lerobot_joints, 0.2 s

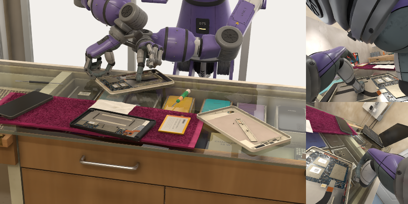R joints 112 43 -92 96 49 -102 113, 576 -264 -3, 3 -6 -100, 47 -88 7, 0, tips 18 40 106, 19 53 108, 6 43 68, -10 41 61. L joints 83 -9 -79 75 144 102 -71, 609 -108 45, 82 7 -57, -45 -53 -71, 49, tips 13 -3 120, 15 -89 124, 6 -43 74, -10 -40 66. Torso joints 421. Camera 1964 187 538, -90 -18 -39, -20 98 2
{"right_j1.pos": 112.2, "right_j2.pos": 42.8, "right_j3.pos": -92.3, "right_j4.pos": 96.4, "right_j5.pos": 48.7, "right_j6.pos": -102.3, "right_j7.pos": 113.2, "right_grip.pos": 0, "right_thumb_x.pos": 17.5, "right_thumb_y.pos": 40.4, "right_thumb_z.pos": 105.9, "right_index_x.pos": 19.0, "right_index_y.pos": 52.5, "right_index_z.pos": 107.7, "right_middle_x.pos": 6.4, "right_middle_y.pos": 43.5, "right_middle_z.pos": 68.2, "right_ring_x.pos": -10.1, "right_ring_y.pos": 41.2, "right_ring_z.pos": 61.2, "left_j1.pos": 82.8, "left_j2.pos": -9.3, "left_j3.pos": -79.4, "left_j4.pos": 75.1, "left_j5.pos": 143.8, "left_j6.pos": 101.6, "left_j7.pos": -71.1, "left_grip.pos": 51, "left_thumb_x.pos": 13.4, "left_thumb_y.pos": -2.7, "left_thumb_z.pos": 119.8, "left_index_x.pos": 15.0, "left_index_y.pos": -89.4, "left_index_z.pos": 124.1, "left_middle_x.pos": 5.9, "left_middle_y.pos": -43.2, "left_middle_z.pos": 73.8, "left_ring_x.pos": -9.8, "left_ring_y.pos": -39.9, "left_ring_z.pos": 65.7, "t1.pos": 420.7}

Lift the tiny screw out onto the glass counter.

{"right_j1.pos": 112.2, "right_j2.pos": 42.7, "right_j3.pos": -92.3, "right_j4.pos": 96.3, "right_j5.pos": 48.7, "right_j6.pos": -102.2, "right_j7.pos": 113.2, "right_grip.pos": 0, "right_thumb_x.pos": 17.5, "right_thumb_y.pos": 38.4, "right_thumb_z.pos": 105.9, "right_index_x.pos": 19.1, "right_index_y.pos": 53.6, "right_index_z.pos": 107.4, "right_middle_x.pos": 6.4, "right_middle_y.pos": 43.5, "right_middle_z.pos": 67.2, "right_ring_x.pos": -10.1, "right_ring_y.pos": 41.2, "right_ring_z.pos": 60.0, "left_j1.pos": 82.6, "left_j2.pos": -9.3, "left_j3.pos": -79.7, "left_j4.pos": 74.7, "left_j5.pos": 143.8, "left_j6.pos": 101.5, "left_j7.pos": -71.0, "left_grip.pos": 60, "left_thumb_x.pos": 9.4, "left_thumb_y.pos": 5.3, "left_thumb_z.pos": 117.8, "left_index_x.pos": 15.4, "left_index_y.pos": -89.2, "left_index_z.pos": 124.3, "left_middle_x.pos": 5.8, "left_middle_y.pos": -43.2, "left_middle_z.pos": 73.9, "left_ring_x.pos": -9.8, "left_ring_y.pos": -40.0, "left_ring_z.pos": 65.4, "t1.pos": 420.5}
